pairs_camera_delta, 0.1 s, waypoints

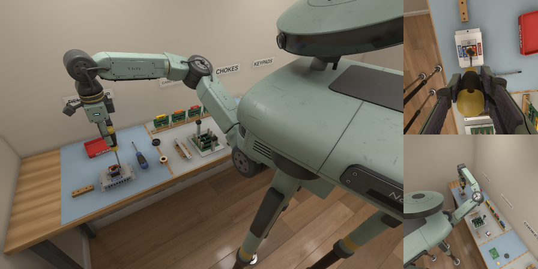R -322 9 640, -3 77 64, -39 -60 70, 31. Base. Camera 637, 3 -77 -64

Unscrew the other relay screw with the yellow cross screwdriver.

position x=+0 y=+0 z=+0 rotation rx=-0.9 ry=+30.7 rz=+25.7 grip=-31 | base forward=+0 left=+0 turn_left=+0.0
